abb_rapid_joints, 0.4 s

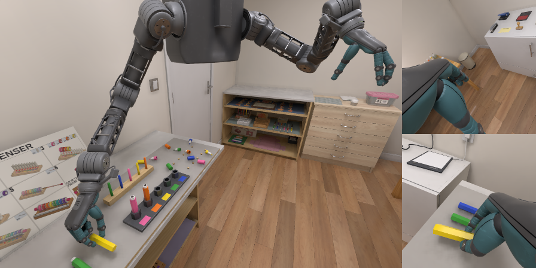R joints -32 19 31 87 29 -29 36, 283 -606 64, 28 17 -95, 51 -86 0, 6, tips 15 31 125, 16 60 126, 7 44 69, -10 40 61. L joints 50 39 -42 118 38 -98 49, 543 168 477, 0 0 -100, -100 0 0, 96, tips 15 12 123, 21 -106 124, 4 -106 125, -13 -107 122. Torso joints 727. Base. Camera 749 -541 570, -75 50 -43, 56 83 -1
T_ROB_R: MoveAbsJ [-31.9,18.9,31.3,87.2,28.7,-28.9,35.7], vmax, fine, tool0;
T_ROB_R: g_MoveTo 6.1;
T_ROB_R: Set_thumb [14.7,30.8,124.5];
T_ROB_R: Set_index [15.9,60.3,126.0];
T_ROB_R: Set_middle [6.7,43.6,68.5];
T_ROB_R: Set_ring [-10.0,40.4,60.7];
T_ROB_L: MoveAbsJ [49.9,39.2,-41.9,117.5,37.9,-97.6,49.3], vmax, fine, tool0;
T_ROB_L: g_MoveTo 96.0;
T_ROB_L: Set_thumb [15.1,12.0,123.1];
T_ROB_L: Set_index [21.1,-105.7,124.2];
T_ROB_L: Set_middle [4.0,-106.2,125.3];
T_ROB_L: Set_ring [-12.5,-106.9,121.5];
Set_torso [727.0];
Set_base [0.0,0.0,0.0];

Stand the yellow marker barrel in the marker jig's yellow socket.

T_ROB_R: MoveAbsJ [-30.6,12.8,21.3,106.1,-9.6,-56.7,47.6], vmax, fine, tool0;
T_ROB_R: g_MoveTo 0.0;
T_ROB_R: Set_thumb [16.9,45.5,119.8];
T_ROB_R: Set_index [17.6,46.8,120.8];
T_ROB_R: Set_middle [6.8,43.7,63.7];
T_ROB_R: Set_ring [-10.0,41.7,56.6];
